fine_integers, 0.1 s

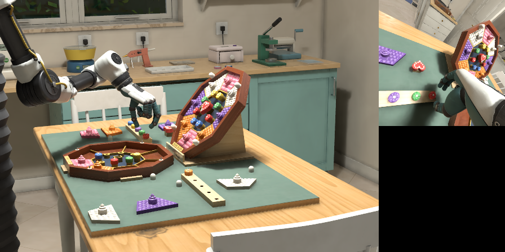R 427 -433 858, -1 0 -100, 17 -99 0, 34, tips 15 22 124, 23 71 126, 7 71 125, -10 40 66, -21 39 59. Base. Camera -1384 -1283 1331, 91 35 -24, 35 -94 -2
42657,-43309,85841,-31294,-2688,89,3445,1490,2174,12433,2349,7121,12564,660,7116,12485,-980,4027,6584,-2127,3906,5934,0,0,0

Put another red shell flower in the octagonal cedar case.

43339,-43432,84148,-31351,-2830,49,3482,1494,2183,12434,2432,7187,12553,662,7111,12485,-987,4037,6530,-2067,3917,5869,1,-1,2
